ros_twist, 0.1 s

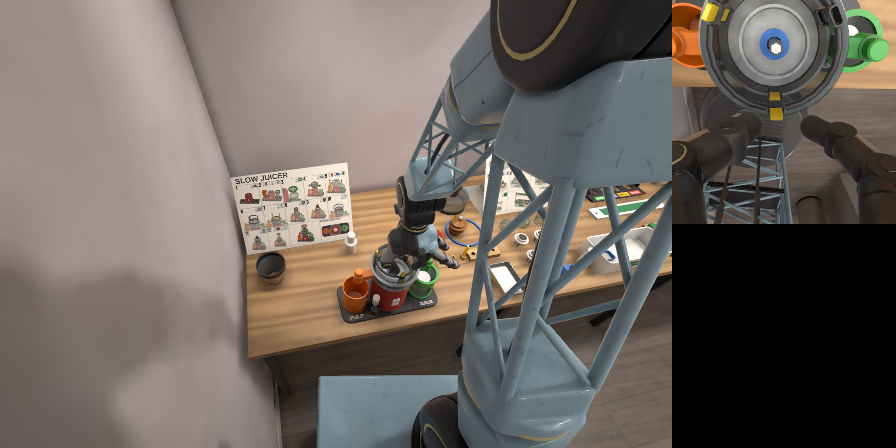R 469 9 276, 2 -8 -100, 18 -98 8, 31, tips 0 -30 176, 30 119 161, 0 24 178, -30 121 161. Base. Camera 16 203 984, 65 -1 -76, -1 -100 0

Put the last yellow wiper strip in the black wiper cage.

twist: {linear: {x: 0.126, y: -0.176, z: 0.013}, angular: {x: 0.02, y: -0.02, z: -0.74}}
gripper: {position: 0.027}
thumb: {thumb_x: 0.000, thumb_y: 0.000, thumb_z: 0.000}
index: {index_x: 0.000, index_y: 0.012, index_z: -0.016}
middle: {middle_x: 0.000, middle_y: 0.000, middle_z: 0.000}
ring: {ring_x: 0.000, ring_y: 0.011, ring_z: -0.008}
cmd_vel: {linear: {x: 0.000, y: 0.000}, angular: {z: 0.00}}
